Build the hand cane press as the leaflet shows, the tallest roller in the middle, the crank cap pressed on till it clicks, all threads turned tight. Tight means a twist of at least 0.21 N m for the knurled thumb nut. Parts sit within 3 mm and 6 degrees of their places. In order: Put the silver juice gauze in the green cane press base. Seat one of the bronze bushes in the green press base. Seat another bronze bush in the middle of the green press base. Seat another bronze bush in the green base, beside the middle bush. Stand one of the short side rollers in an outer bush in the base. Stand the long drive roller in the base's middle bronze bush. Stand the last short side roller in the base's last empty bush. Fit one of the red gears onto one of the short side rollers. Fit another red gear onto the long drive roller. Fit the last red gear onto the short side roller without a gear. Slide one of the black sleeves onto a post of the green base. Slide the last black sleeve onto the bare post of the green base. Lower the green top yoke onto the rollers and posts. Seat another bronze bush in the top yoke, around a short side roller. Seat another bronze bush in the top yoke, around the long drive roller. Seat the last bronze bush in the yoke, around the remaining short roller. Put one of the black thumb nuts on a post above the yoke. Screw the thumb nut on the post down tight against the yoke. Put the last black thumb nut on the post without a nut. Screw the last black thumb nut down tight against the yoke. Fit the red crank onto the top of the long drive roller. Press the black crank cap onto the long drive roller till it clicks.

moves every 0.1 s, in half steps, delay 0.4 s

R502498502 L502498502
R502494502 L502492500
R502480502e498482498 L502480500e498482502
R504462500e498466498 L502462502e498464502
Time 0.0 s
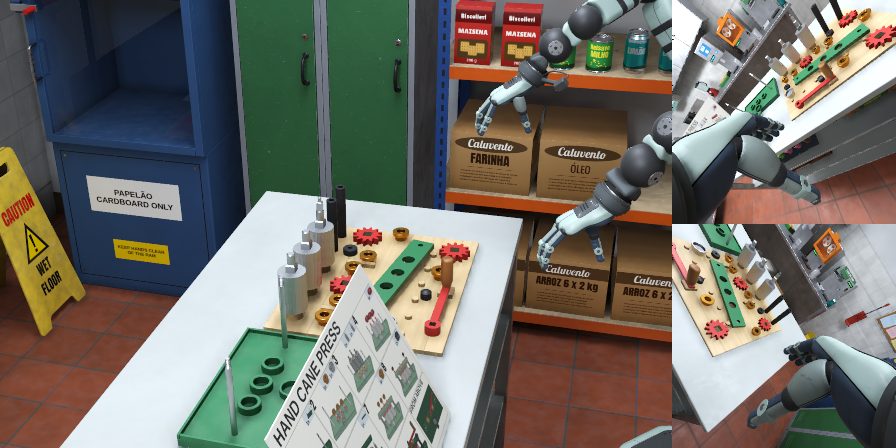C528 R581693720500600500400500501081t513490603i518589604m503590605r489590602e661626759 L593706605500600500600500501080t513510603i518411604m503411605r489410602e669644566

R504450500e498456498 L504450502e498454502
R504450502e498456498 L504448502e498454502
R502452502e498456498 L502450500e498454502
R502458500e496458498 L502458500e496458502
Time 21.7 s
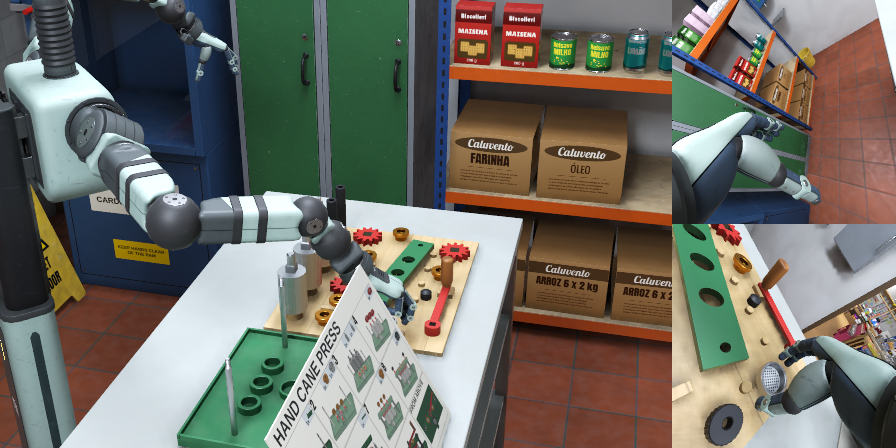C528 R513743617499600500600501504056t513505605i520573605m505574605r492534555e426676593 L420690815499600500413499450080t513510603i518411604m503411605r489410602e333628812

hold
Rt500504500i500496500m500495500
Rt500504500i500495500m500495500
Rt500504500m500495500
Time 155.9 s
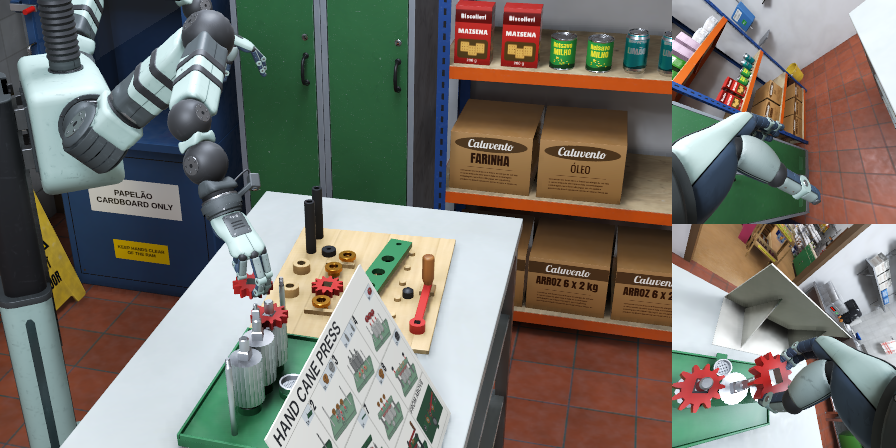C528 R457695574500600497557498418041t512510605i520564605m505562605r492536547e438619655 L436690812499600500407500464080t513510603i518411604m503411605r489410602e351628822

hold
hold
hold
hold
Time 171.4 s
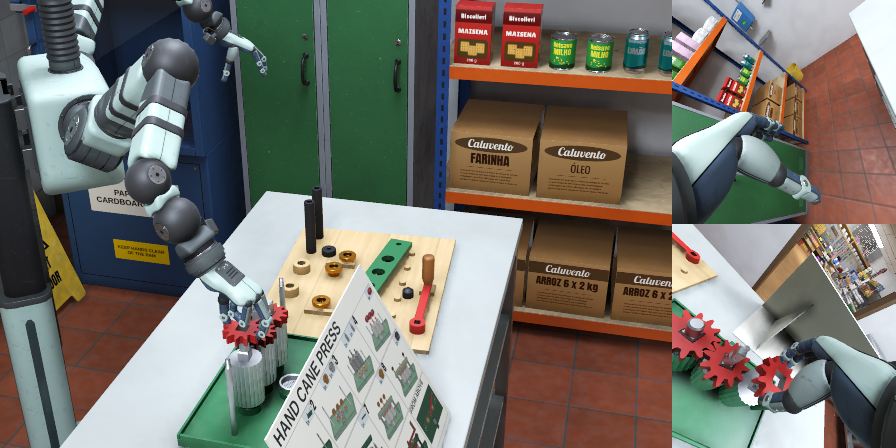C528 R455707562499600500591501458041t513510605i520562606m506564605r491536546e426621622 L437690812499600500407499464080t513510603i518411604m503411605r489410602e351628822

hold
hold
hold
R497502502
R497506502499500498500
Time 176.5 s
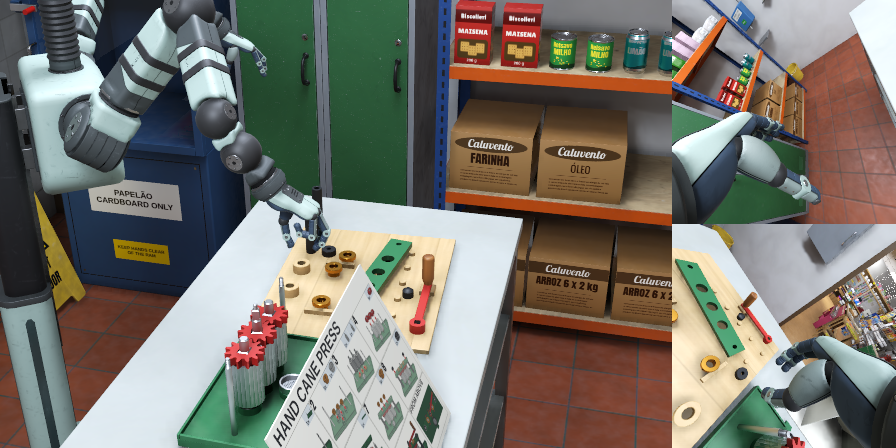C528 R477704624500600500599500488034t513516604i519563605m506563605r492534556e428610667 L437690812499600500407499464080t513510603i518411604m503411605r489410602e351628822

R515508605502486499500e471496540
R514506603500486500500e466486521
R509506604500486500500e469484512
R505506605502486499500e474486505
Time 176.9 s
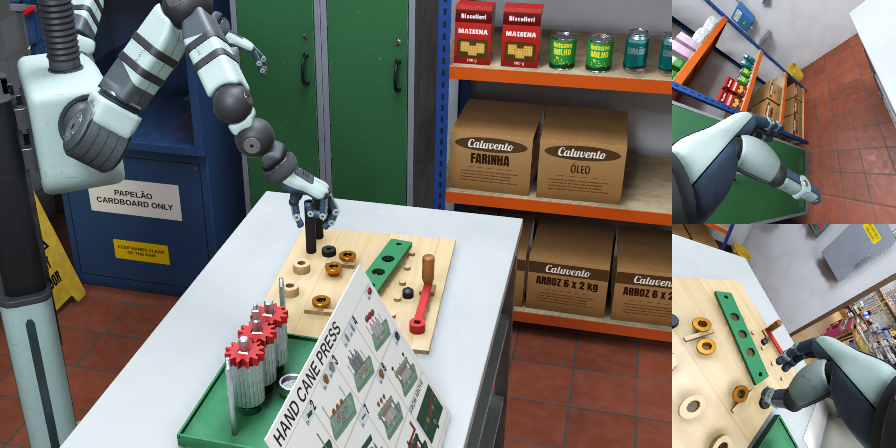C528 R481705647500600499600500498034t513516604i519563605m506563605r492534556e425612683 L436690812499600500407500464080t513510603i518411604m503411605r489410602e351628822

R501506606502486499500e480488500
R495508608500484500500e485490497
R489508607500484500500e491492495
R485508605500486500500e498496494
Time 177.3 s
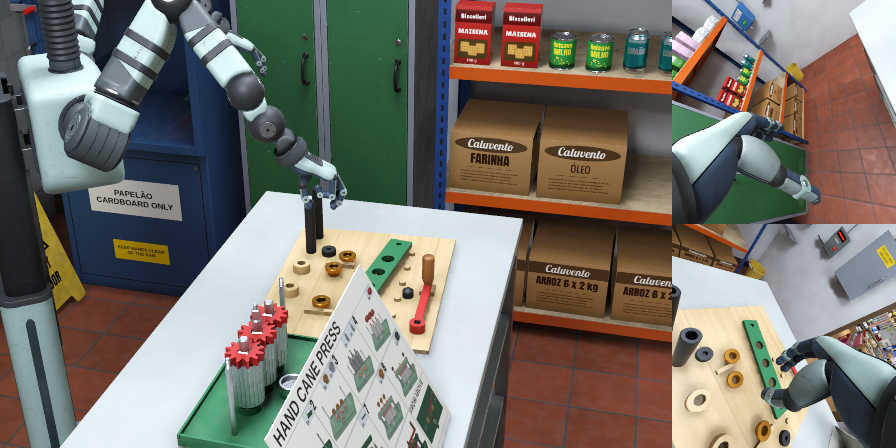C528 R485707670500600499600500509034t513516604i519563605m505563605r492534556e419610690 L436690813499600500407500464080t513510603i518411604m503411605r489410602e351628822

R485512595502488499500e509502495
R486522577503488500500e522512496
R491522550e523512497
Re514508499
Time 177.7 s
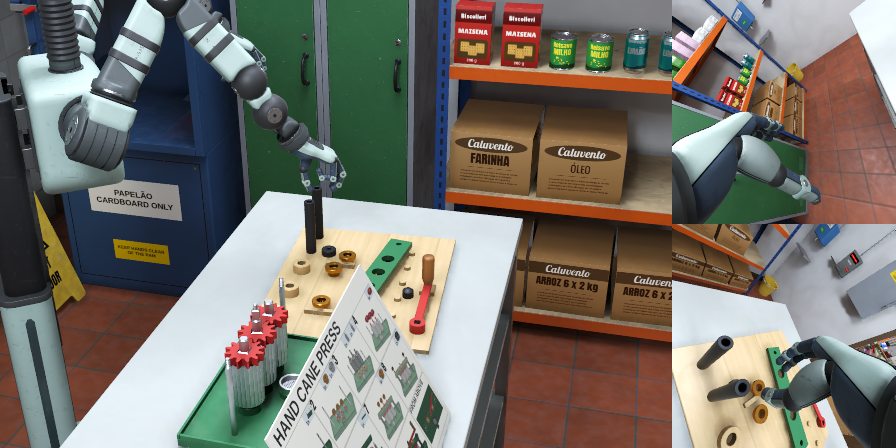C528 R484709693500600500598500520034t513516604i519563605m505563605r492534556e415608689 L436690813499600500407499464080t513510603i518411604m503411605r489410602e351628822

R498502501
hold
hold
hold
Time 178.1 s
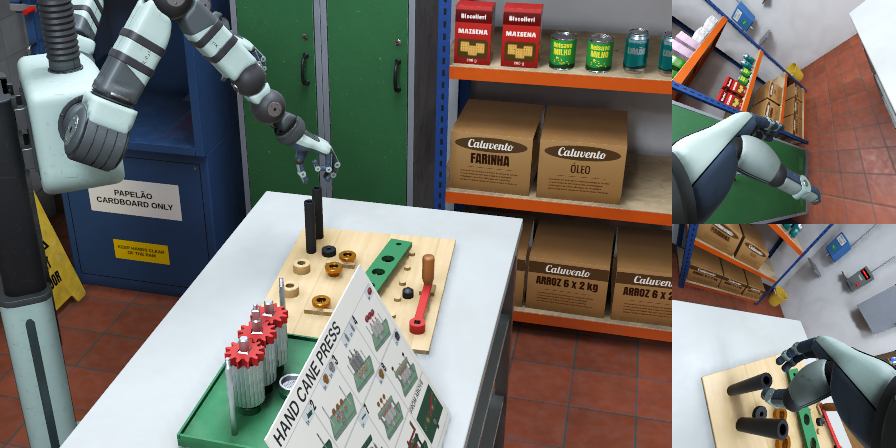C528 R482713710500600500596500527034t513516604i519563605m505563605r492534556e417609689 L436690813499600500407499464080t513510603i518411604m503411605r489410602e351628822

hold
R501500494
hold
hold
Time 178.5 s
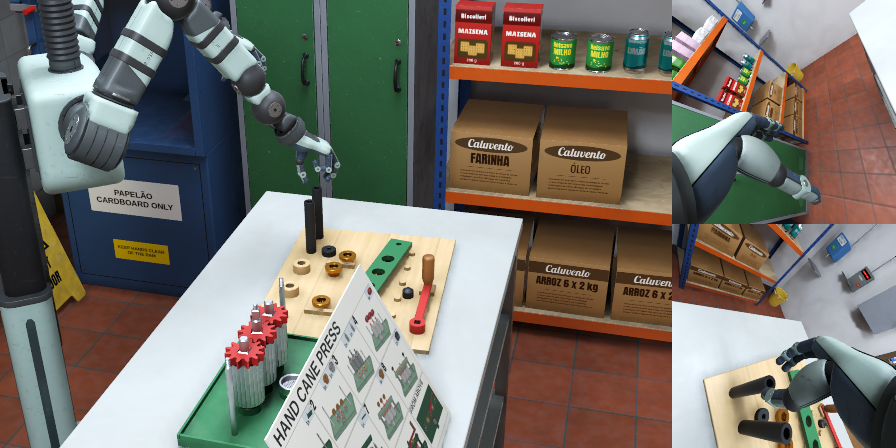C528 R482713711500600501596500527034t513516604i519563605m505563605r492534556e418609689 L436690813499600500407500464080t513510603i518411604m503411605r489410602e350628822

R498502494
R498518491499498498500
R501534489
R503536490
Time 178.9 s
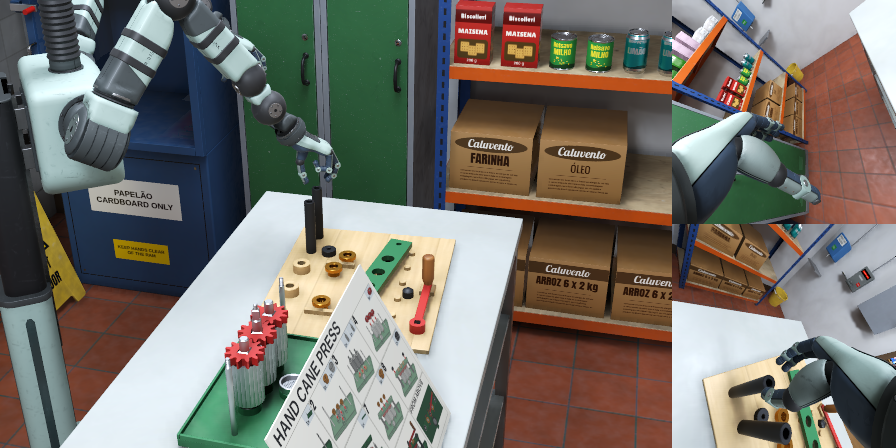C528 R482714711500600501596500527034t513516604i519563605m505563605r492534556e418609688 L436690813499600500407499464080t513510603i518411604m503411605r489410602e351628822

R501530494
R498516497
hold
R498498497
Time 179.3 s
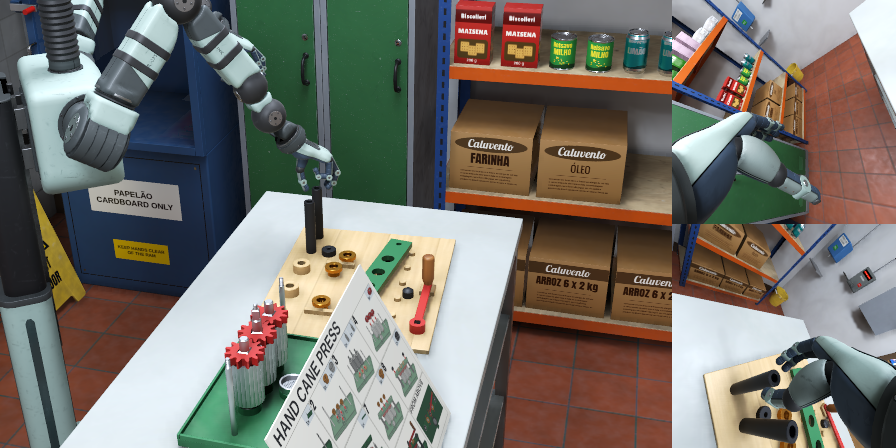C528 R482718709500600500596500528034t513516604i519563605m505563605r492534556e420611689 L436690813500600500407500464080t513510603i518411604m503411605r489410602e351628822

Rt500502500i500498500m500499500
Rt500505500i500495500m500496500
hold
R499500498t500504500i500495500m500496500
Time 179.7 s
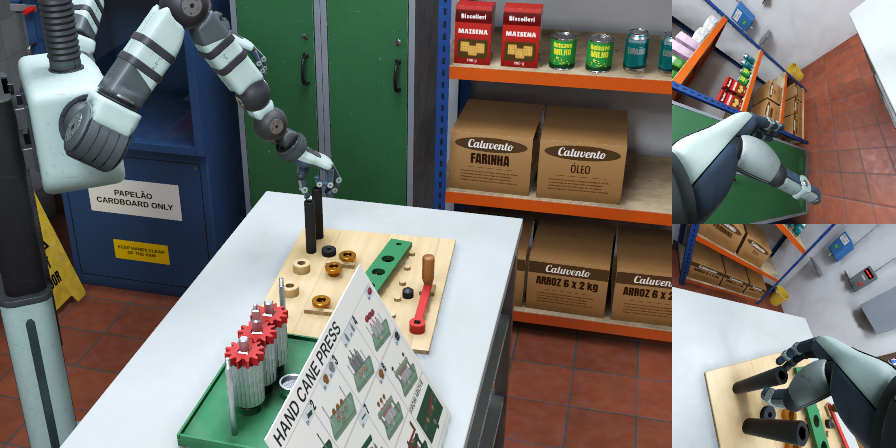C528 R482721709501600500596499528034t513516604i519563605m505563605r492534556e423613690 L436690813499600500407500464080t513510603i518411604m503411605r489410602e350628822

Rt500504500i500495500m500496500
Ri500495500m500496500
Rt500503500i500495500m500496500
Rt500504500i500495500m500496500
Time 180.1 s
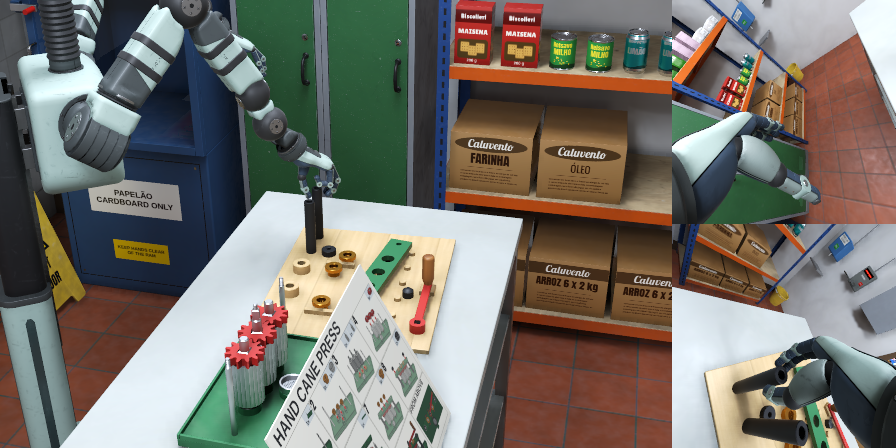C528 R482722709501600500596499528026t513520604i519559605m505559605r492534556e423613690 L436690813499600500407499464080t513510603i518411604m503411605r489410602e351628822

Rt500499500i500499500m500496500
Rm500496501
Rm500496501
Rm500495500
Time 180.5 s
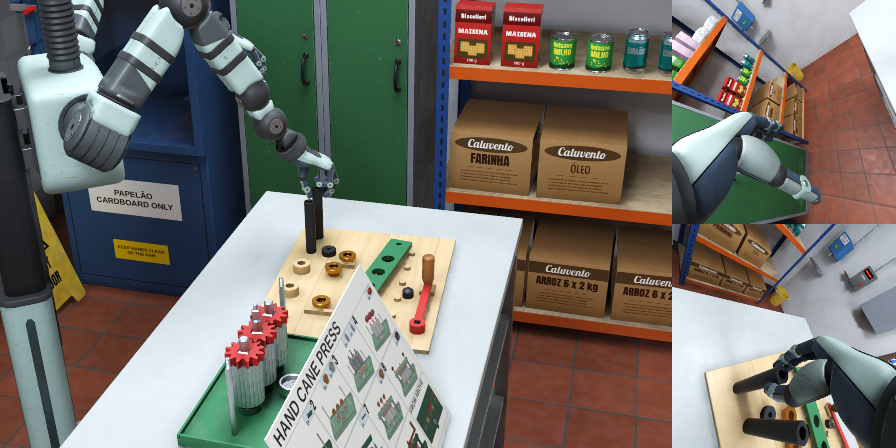C528 R482722709501600500596499528019t513523604i520554606m505555605r492534556e423613690 L436690813499600500407500464080t513510603i518411604m503411605r489410602e351628822

Rt500505499i500497499m500499499
Rt500510498i500495499m500498498r500500498
hold
Rt501510498i499495499m500497499r500500497
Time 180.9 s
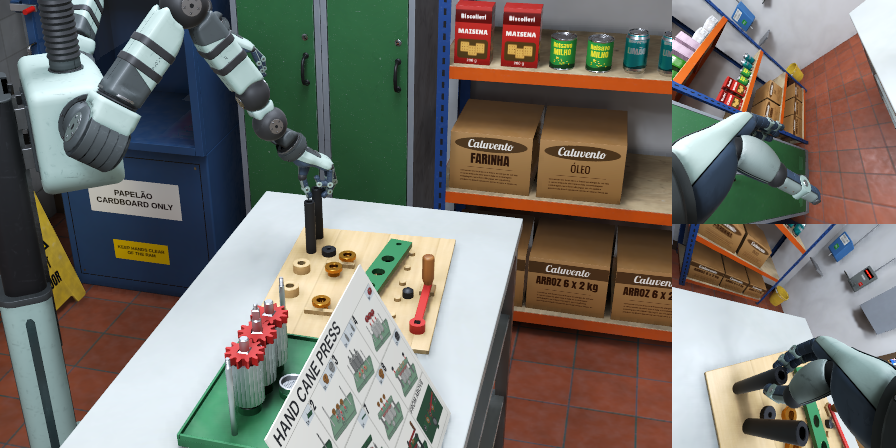C528 R482722709501600500596499528018t513521605i520553606m505551606r492534556e423613690 L436690813499600500407500464080t513510603i518411604m503411605r489410602e351628822

Rt502510497i499494498m499496498
Rt502511497i499493498r500500498
Rt502511497i499491497m499495498r500500498
R499494496r500500498
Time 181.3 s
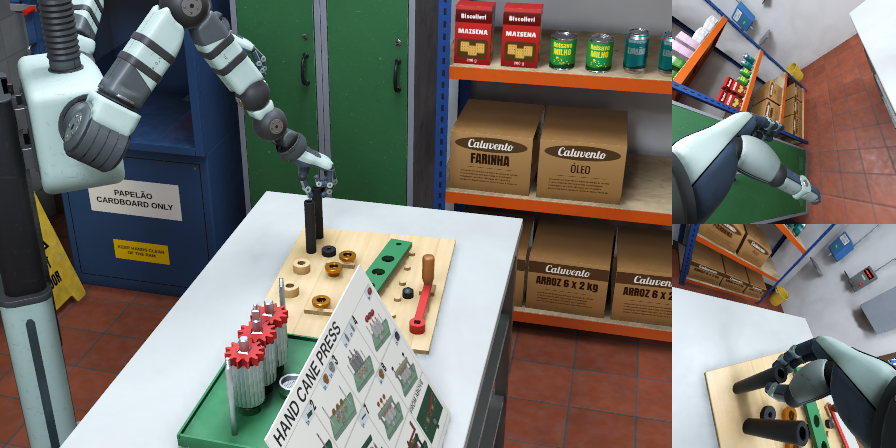C528 R482722709501600500596499528015t512524604i520553606m506550605r492534554e423613690 L436690813499600500407499464080t513510603i518411604m503411605r489410602e350628822

R499468496r500500498
R503442490500502500500
R520438467500506500500m501497499r500500498
R539448439500510500500
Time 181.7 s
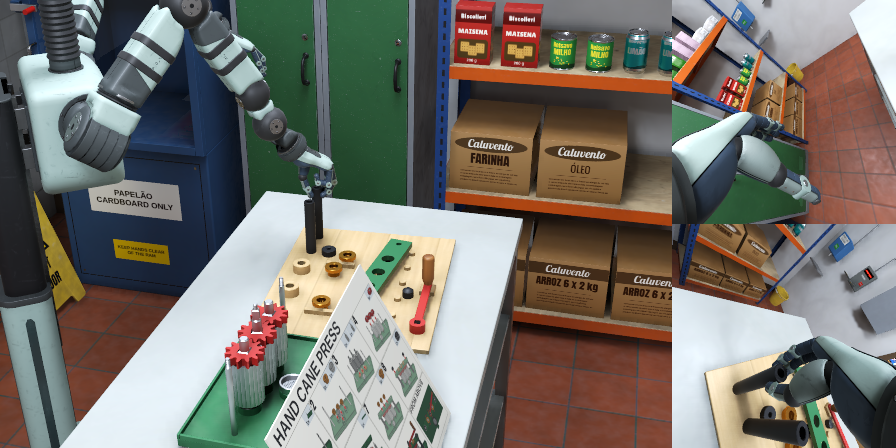C528 R482722709501600500596500528013t512525604i521553606m505548604r492534551e423613690 L436690813499600500407500464080t513510603i518411604m503411605r489410602e350628822

R553462421500512500500
R556470412500512500500t502512497r500501499
R548470405500514500500
R537466401502516499500
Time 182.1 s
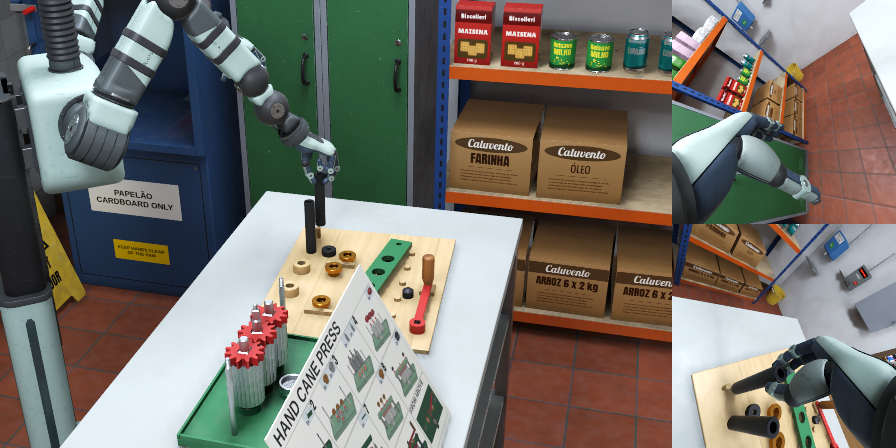C528 R485711705501600500597499525013t513525604i521552605m505548604r492534549e419608686 L436690813500600500407500464080t513510603i518411604m503411605r489410602e350628822

R523462399502516499500
R509462397500514500500i498491497r500501499
R499462397500514500500
R493462396500514500500
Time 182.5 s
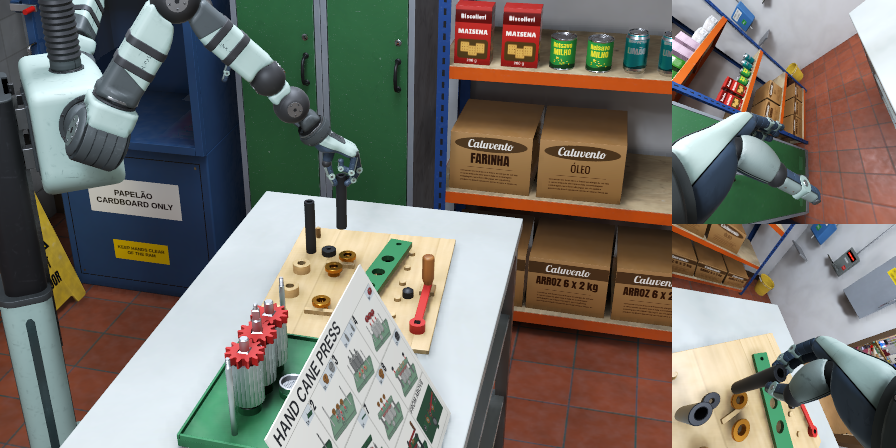C528 R496704686500600500599500516013t513525604i521553605m506548605r492535548e421606675 L437690812499600500407499464080t513510603i518411604m503411605r489410602e351628822

R488462396500514500500
R483462397500514500500
R482462398499514498500
R480462399499514498500e479492486
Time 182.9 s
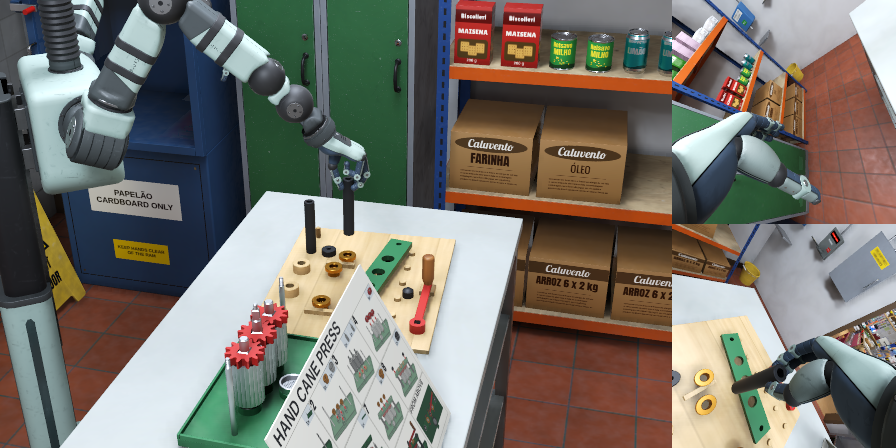C528 R498696664501600501600499505013t513525604i521553605m506548605r492536547e419603662 L436690812500600500407500464080t513510603i518411604m503411605r489410602e350628822

R474464401500516500500e487494510
R466464403500516500500e492494519
R456464407500514500500e492494519
R444464412500514500500e493496520
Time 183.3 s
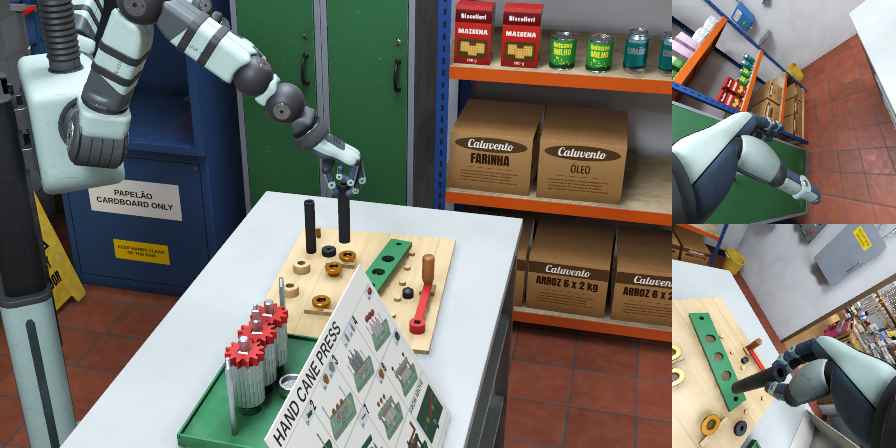C528 R495689642501600500600499495013t513525604i521553605m506548605r492536547e412600652 L436690812499600500407500464080t513510603i518411604m503411605r489410602e351628822

R432466418502516499500m499498499e493496523
R424470427502516499500e496498524
R420476433500514500500e503500520
R424488440500512500500e514506515
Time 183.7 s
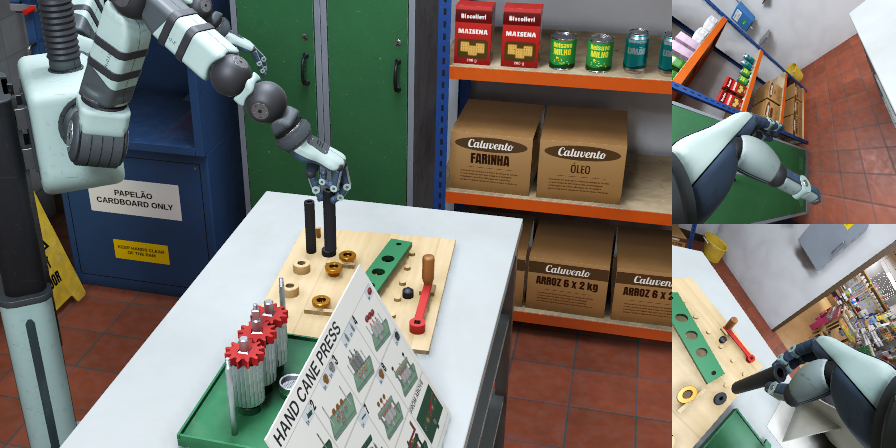C528 R487681622501600500599499484013t513525604i521553605m506548605r492536547e409598654 L437690812499600500407499464080t513510603i518411604m503411605r489410602e351628822

R449516461500508500500e535514506
R475540481e542518498
R492534493
hold
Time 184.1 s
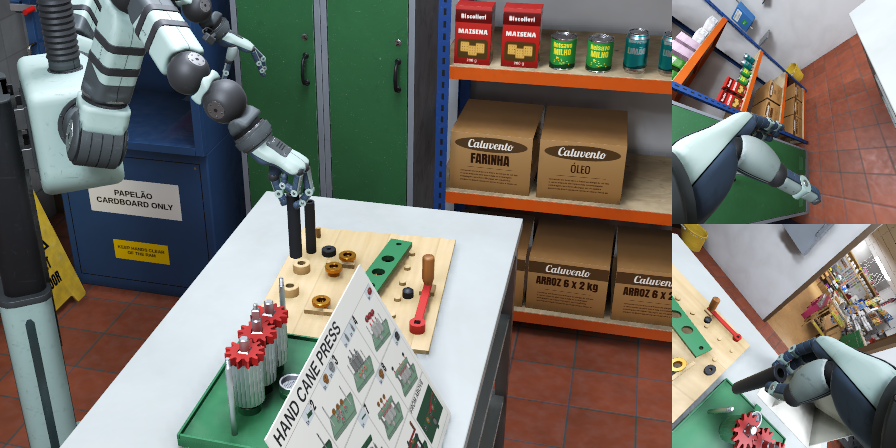C528 R472675607502600501596498473013t513525604i521553605m505548605r492536547e408598659 L436690812499600500407500464080t513510603i518411604m503411605r489410602e351628822

R497500500
R494498499500502500500
hold
hold
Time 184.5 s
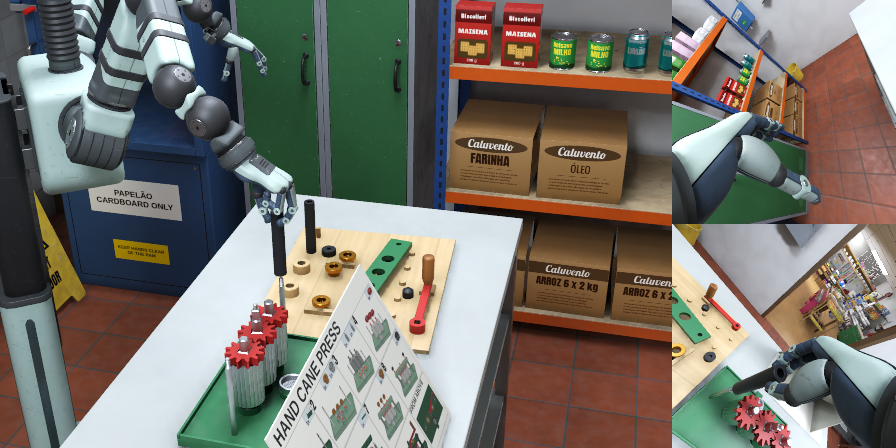C528 R467681603502600500596498471013t513525604i521553605m505548605r492536547e414600659 L437690812499600500407499464080t513510603i518411604m503411605r489410602e351628822

Ri498490497
hold
R498498501
hold
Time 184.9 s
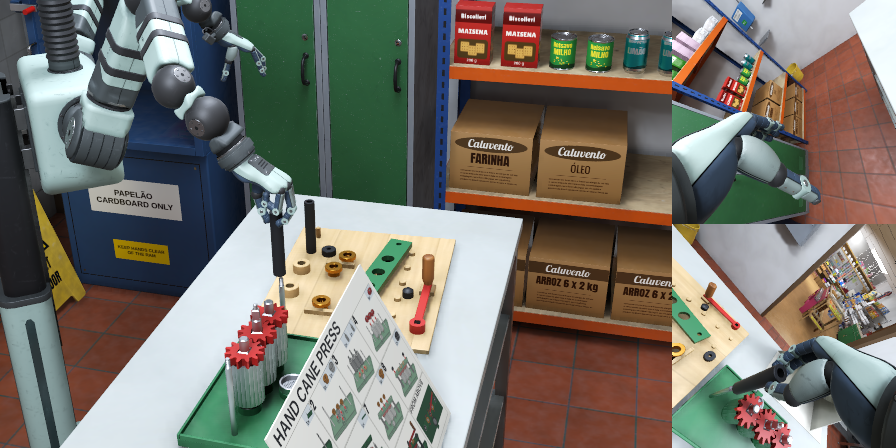C528 R466681603502600500595498470013t513525604i521553605m505548605r492536547e414600659 L436690812500600500407500464080t513510603i518411604m503411605r489410602e351628822

hold
Rm501499500
hold
hold
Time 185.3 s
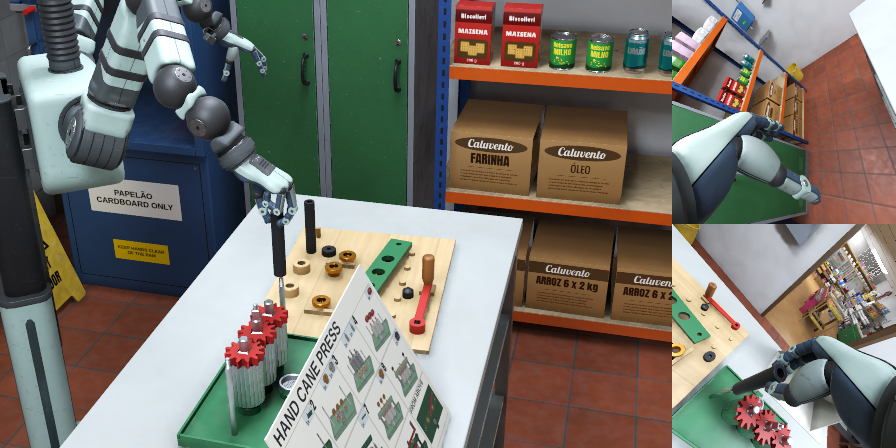C528 R467681603502600500595498470013t513525604i521553606m505548605r492536547e414600659 L437690812499600500407499464080t513510603i518411604m503411605r489410602e351628822

R498506501502500499500
R498512501
R498518501
R499524498502500499500
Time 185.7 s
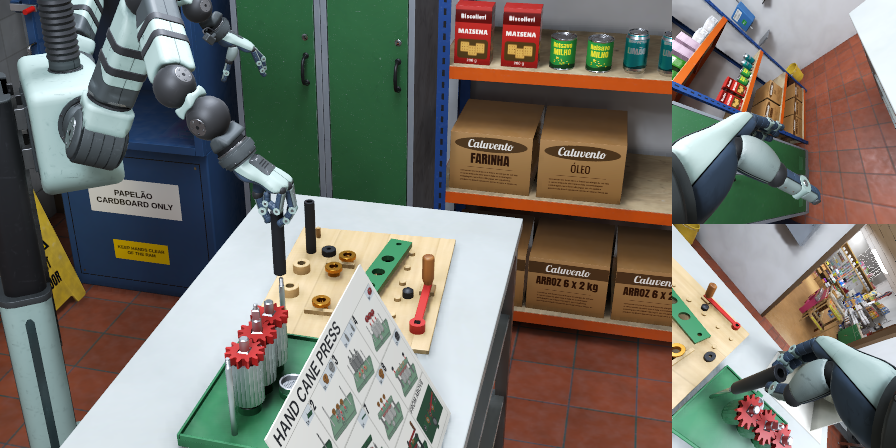C528 R467681603502600500595498470013t513525604i521553606m506549605r492536547e414600659 L436690812499600500407500464080t513510603i518411604m503411605r489410602e351628822

R499538498
R497550500
R497556500
R499558498
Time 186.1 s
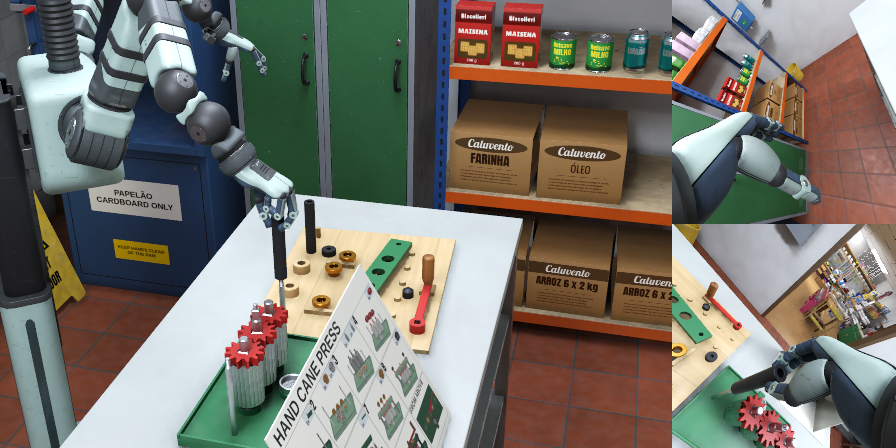C528 R467684604502600501595498470013t513525604i521553606m506549605r492536547e415601659 L436690812499600500407500464080t513510603i518411604m503411605r489410602e351628822

R496558498
R496556498
R497556500
R497556500
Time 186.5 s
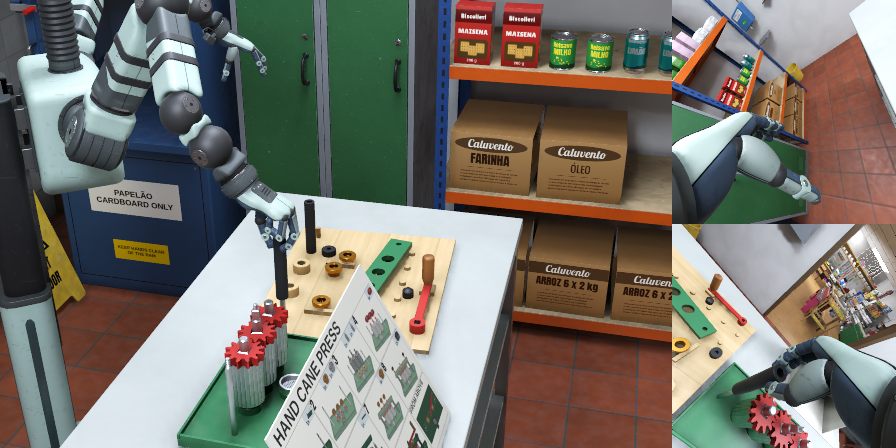C528 R467695604503600502595498470013t513525604i521553606m506549605r492536547e420604654 L436690812499600500407500464080t513510603i518411604m503411605r489410602e351628822

R497556500
R499556498
R499548498
R497534500
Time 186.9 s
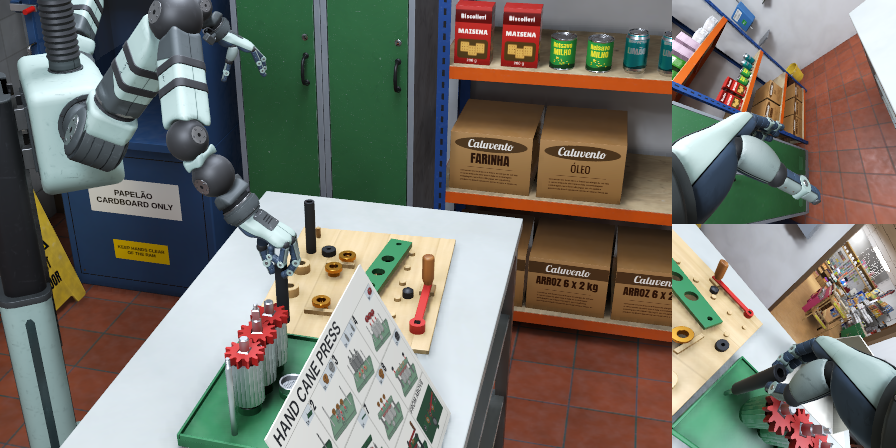C528 R467708603503600502595498470013t513525604i521553606m506549605r492536547e426608648 L436690812499600500407500464080t513510603i518411604m503411605r489410602e351628822

R497518500
hold
Rt503513496
Rt503514496i497489496m500497499
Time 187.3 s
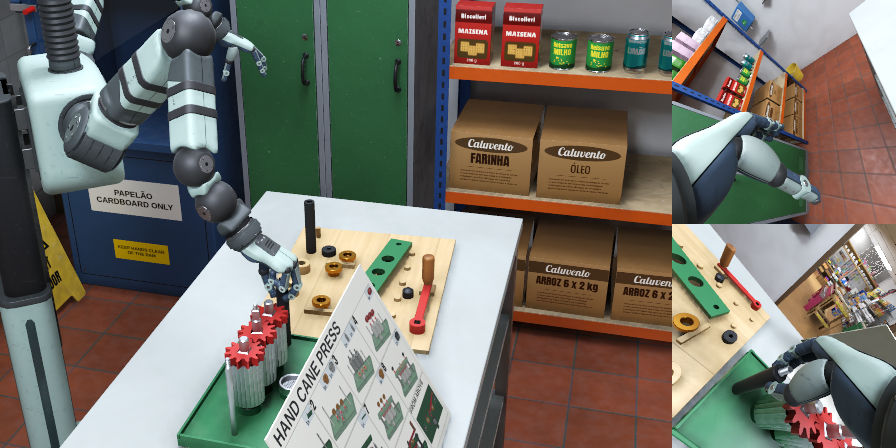C528 R467719603502600502595498470013t513525604i521552606m506549605r492536547e431615642 L437690812499600500407500464080t513510603i518411604m503411605r489410602e351628822

Rt503511497i498491497m500498499
Rt501504499i499497499m500499500
Rt500499500i501500500m500501500
Ri501501500
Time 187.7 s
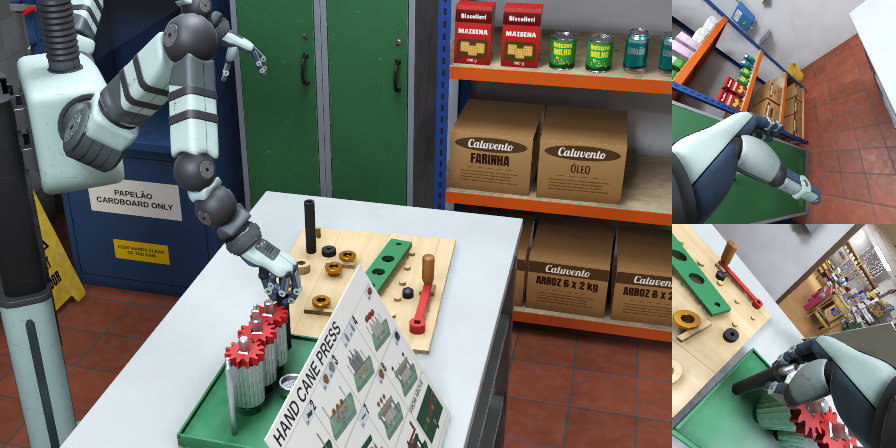C528 R467720603503600501595498470013t513525604i521552606m506549605r492536547e432616641 L436690812499600500407500464080t513510603i518411604m503411605r489410602e351628822

Rt500499500i500501500m500502500
Rt500499500i500501500
Rt500497500i500503500m500504500
Rt500493500i500507500m500509500r500499502
Rm500510500r500499504
Rt500496500r500499504
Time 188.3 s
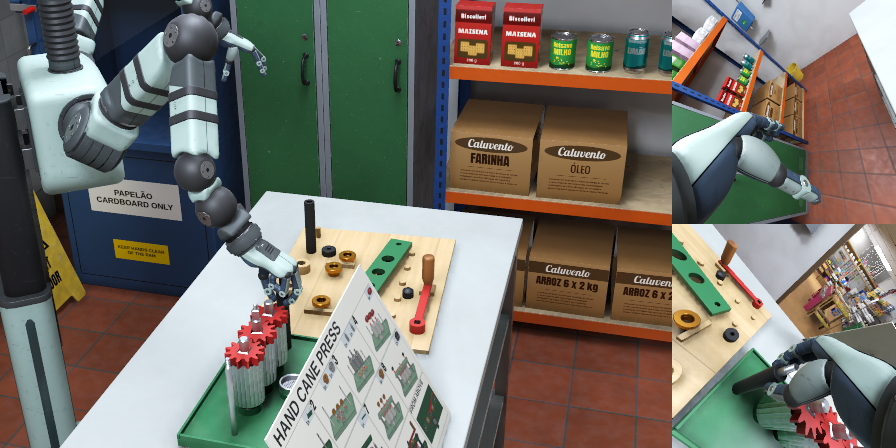C528 R467720603503600502595498470017t513523604i521554606m506550605r492536547e432616641 L437690812499600500407499464080t513510603i518411604m503411605r489410602e351628822

Rt500499500r500499505
Rt500501500r500499505
R497492500i499500499
R497456500e488480527
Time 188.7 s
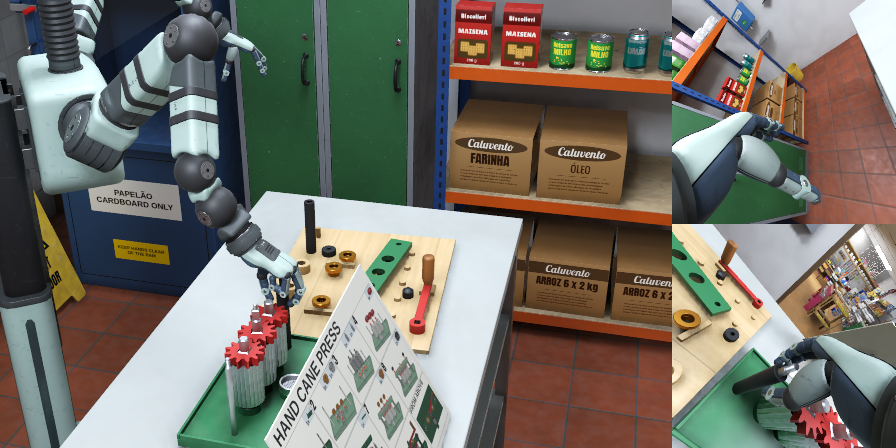C528 R467720603503600502595498470030t513517604i521561606m506559605r492535550e432616641 L436690812499600500407500464080t513510603i518411604m503411605r489410602e351628822

R500418503t500499500i499501500m499502500
R507404515500496500500t500498500i500502500
R516410531500492500500
R535442552498484501500m500501500
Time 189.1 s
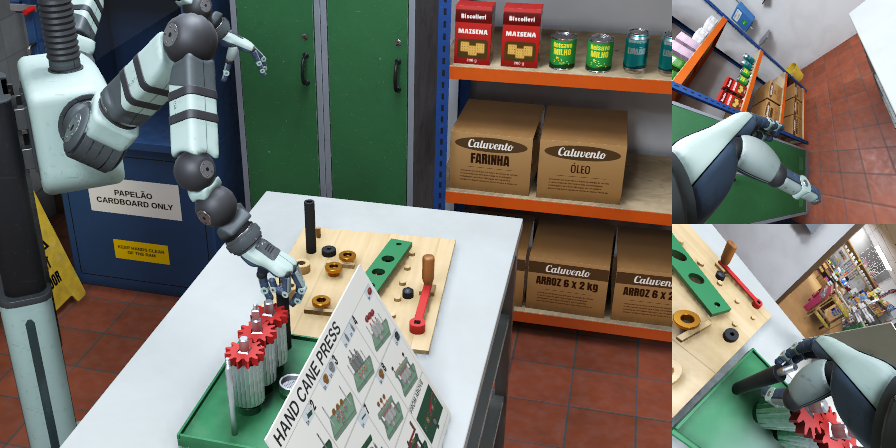C528 R467719603502600502595498470031t513517604i520561605m506561605r492534555e432616641 L437690812499600500407499464080t513510603i518411604m503411605r489410602e351628822

R550474575498478501500
R551498589501476502500
R542506597501476502500
R530510601500476500500
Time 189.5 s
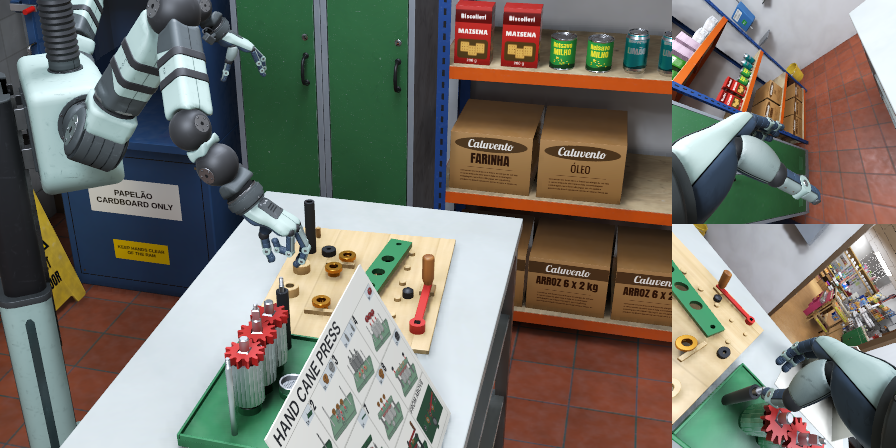C528 R470700607503600501597498474034t513516604i520563605m505563605r492534555e425607652 L436690812499600500407500464080t513510603i518411604m503411605r489410602e351628822

R519508604500474500500
R515508605500474500500e500512563
R513508606500476500500
R511510605500476500500
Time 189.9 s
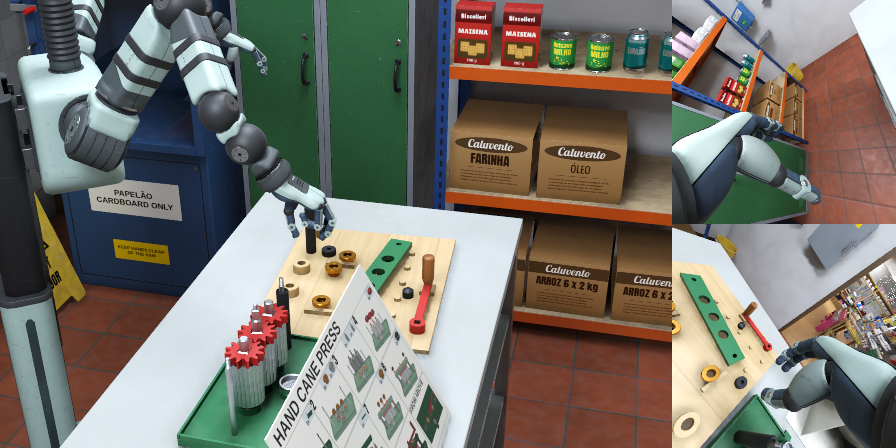C528 R480700627501600502600499492035t513516604i520563605m505563605r492534555e425607664 L437690812499600500407499464080t513510603i518411604m503411605r489410602e351628822

R508510605500476500500
R502510604500476500500e484508548
R498508605500474500500e477494526
R488508603500474500500e471482505
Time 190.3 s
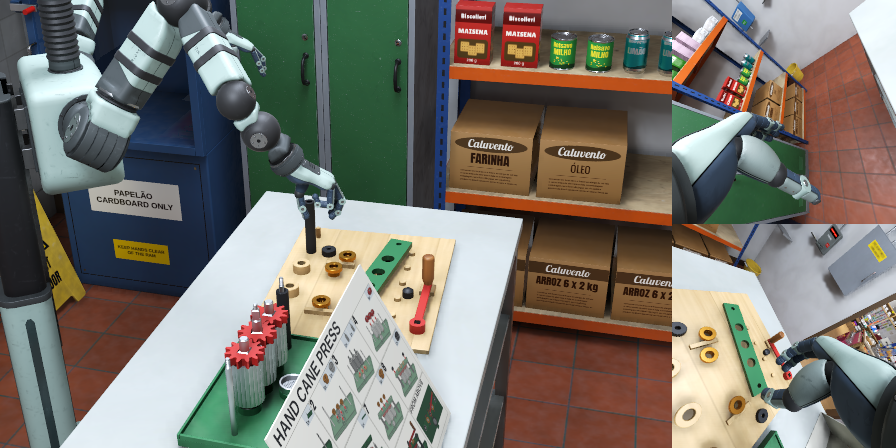C528 R484702650500600501599499510035t513516604i520563605m505563605r492534555e425609677 L436690812499600500407500464080t513510603i518411604m503411605r489410602e351628822

R478508600500476500500e471478495
R469512594500478500500e474486500
R468518583500478500500e487492500
R477536553500486500500e511508501
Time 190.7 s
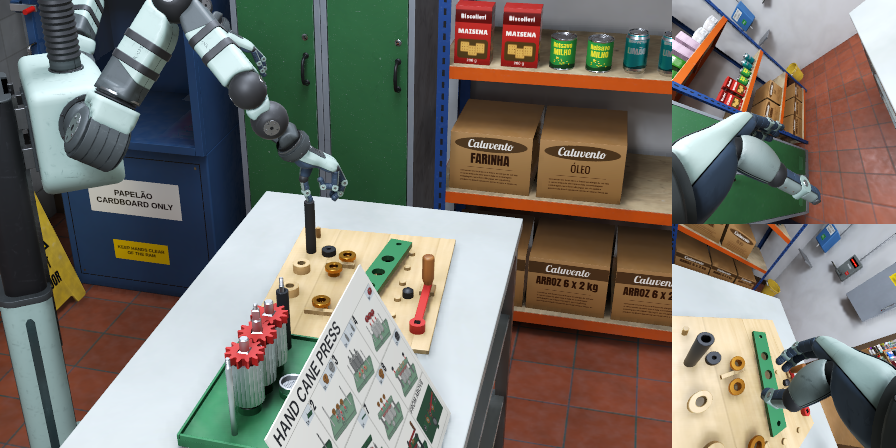C528 R485704673500600501596500528035t513516604i520563605m505563605r492534555e420610687 L436690813499600500407499464080t513510603i518411604m503411605r489410602e351628822

R489548521500494500500
R497536502
hold
R498500497
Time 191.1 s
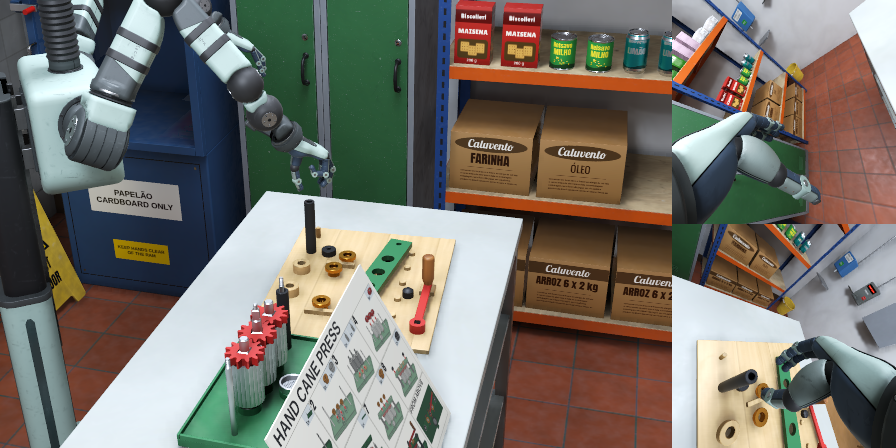C528 R479708692500600500590500543035t513516604i520563605m505563605r492534555e415606686 L436690813500600500407500464080t513510603i518411604m503411605r489410602e351628822

hold
R496500498
R499516498e518506491
R499532498500500497500e529512482
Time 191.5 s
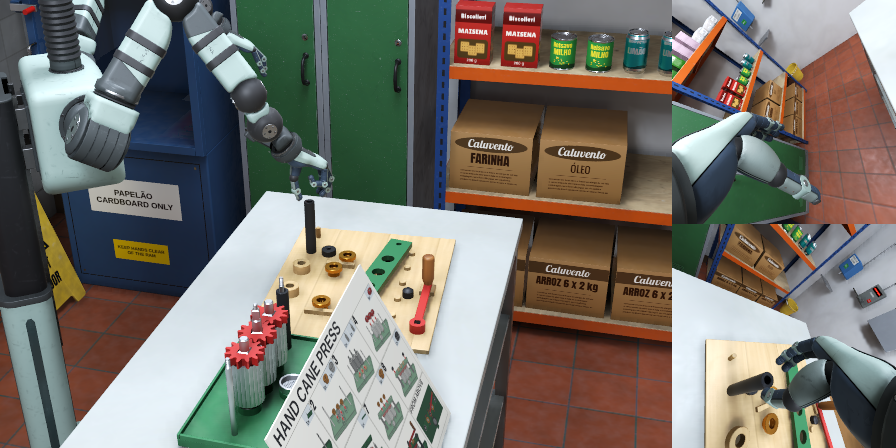C528 R478714694499600500590501544035t513516604i520563605m505563605r492534555e419609687 L437690813499600500407499464080t513510603i518411604m503411605r489410602e351628822

R500534497e529516488
R499528496e522516499
R498514497e514510502
hold
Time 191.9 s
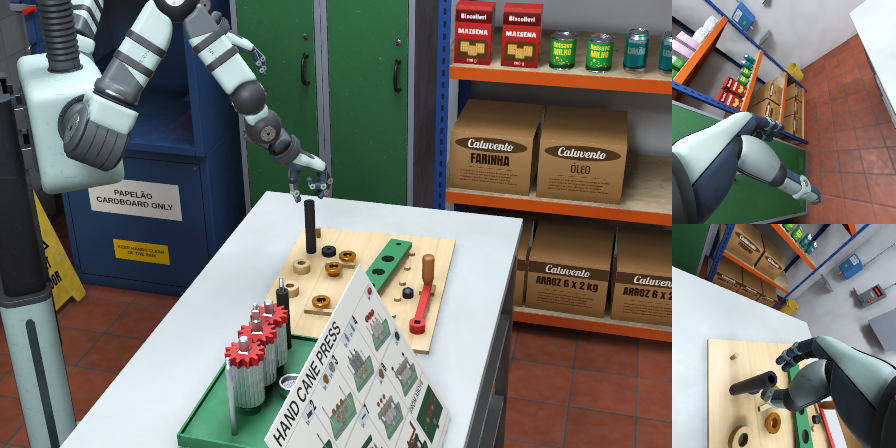C528 R478716694500600500590500544035t513516604i520563605m505563605r492534555e420609687 L436690813500600500407500464080t513510603i518411604m503411605r489410602e351628822

hold
Rt500502500i500499500m500498500
Rt500505500i500496500m500495500
hold
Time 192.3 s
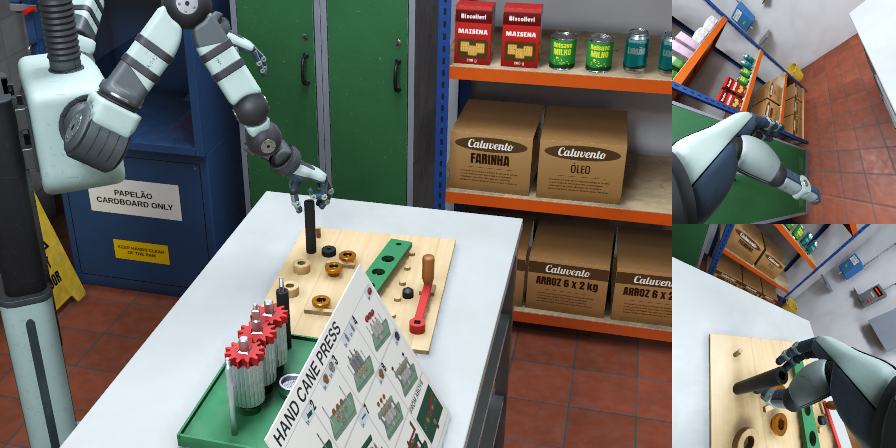C528 R478721694501600500590499544035t513516604i520563605m505563605r492534555e425612685 L437690813499600500407500464080t513510603i518411604m503411605r489410602e350628822

R499500498t500505500i500496500m500495500
Rt500504500i500496500m500495500
Rt500504500i500496500m500495500
Rt500504500i500496500m500495500
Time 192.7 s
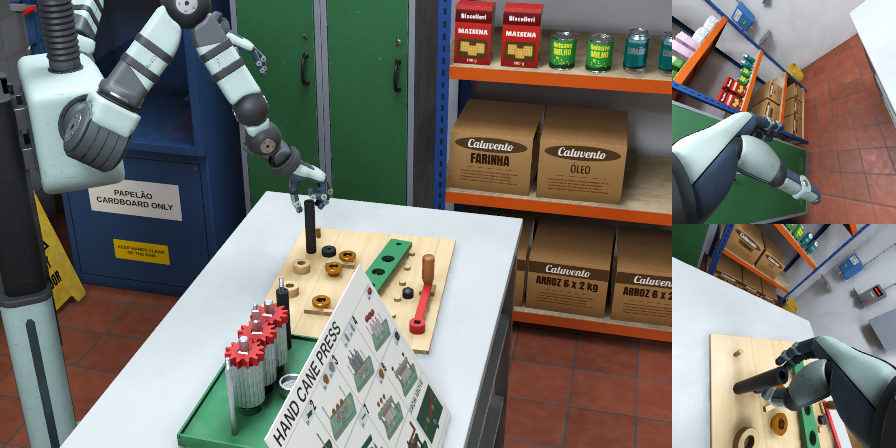C528 R478721694501600500590499544030t513518604i520561605m505560605r492534555e425612685 L436690813499600500407500464080t513510603i518411604m503411605r489410602e350628822

Rt500504500i500496500m500495500
Rt500499500i500496500m500497500
Ri500496500m500500499
Ri500495500
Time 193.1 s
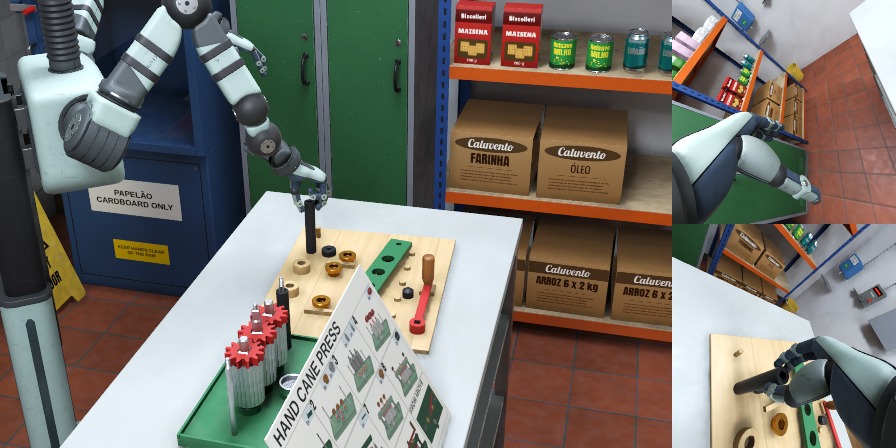C528 R478721694501600500590499544020t513523604i520556605m505554605r492534555e425612685 L436690813499600500407499464080t513510603i518411604m503411605r489410602e351628822

Rt500502500i500499500m500499500
Rt500509498i499498499m500496499
Rt501514496i499496498m500493498r500500497
Rt501512497m500495498
